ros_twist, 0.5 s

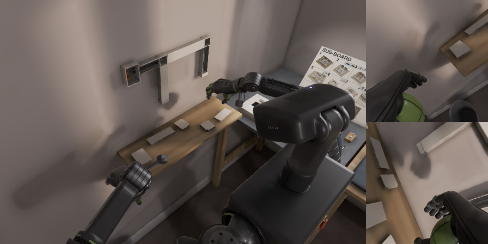R 555 -350 1009, 35 -19 -92, 84 49 22, 54, tips 15 12 124, 21 81 126, 4 81 125, -13 82 122, -28 84 110. L 420 227 998, 0 0 -100, -100 0 0, 96, tips 15 12 123, 21 -106 124, 4 -106 125, -13 -107 122, -28 -104 102. Base. Camera -69 434 1769, 54 -50 -68, -67 -74 1

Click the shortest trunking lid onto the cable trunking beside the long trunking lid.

right_twist: {linear: {x: -0.013, y: -0.076, z: -0.098}, angular: {x: 0.39, y: 0.45, z: -0.38}}
right_gripper: {position: 0.054}
right_thumb: {thumb_x: 0.000, thumb_y: 0.000, thumb_z: 0.000}
right_index: {index_x: 0.000, index_y: 0.000, index_z: 0.000}
right_middle: {middle_x: 0.000, middle_y: 0.000, middle_z: 0.000}
right_ring: {ring_x: 0.000, ring_y: 0.000, ring_z: 0.000}
right_little: {little_x: 0.000, little_y: 0.000, little_z: 0.000}
left_twist: {linear: {x: 0.000, y: 0.000, z: 0.000}, angular: {x: 0.00, y: 0.00, z: 0.00}}
left_gripper: {position: 0.096}
left_thumb: {thumb_x: 0.000, thumb_y: 0.000, thumb_z: 0.000}
left_index: {index_x: 0.000, index_y: 0.000, index_z: 0.000}
left_middle: {middle_x: 0.000, middle_y: 0.000, middle_z: 0.000}
left_ring: {ring_x: 0.000, ring_y: 0.000, ring_z: 0.000}
left_little: {little_x: 0.000, little_y: 0.000, little_z: 0.000}
cmd_vel: {linear: {x: 0.000, y: 0.000}, angular: {z: 0.000}}
